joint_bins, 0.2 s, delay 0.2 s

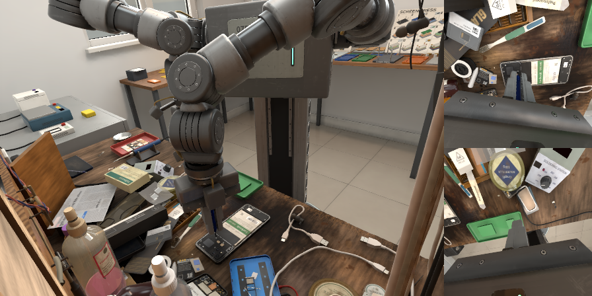R joints 112 18 -111 136 -66 5 50, 367 -140 92, 0 0 -100, -42 -91 0, 0. L joints 106 -10 -128 72 -55 27 -139, 570 -5 44, 0 0 -100, -72 69 0, 8. Torso joints 618. Base. Camera 915 199 425, -80 -38 -47, -37 92 -11

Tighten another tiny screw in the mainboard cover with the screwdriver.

128 128 128 128 128 128 128 0 120 131 145 121 109 118 201 0 128 128 128 128
